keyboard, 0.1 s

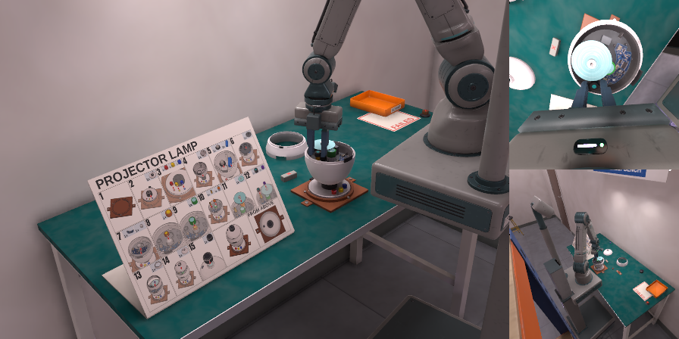R 129 650 1271, -1 100 -1, 92 1 -40, 23. Base. Camera 790, -2 48 88, 100 5 0

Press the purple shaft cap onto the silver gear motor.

> r10 s1
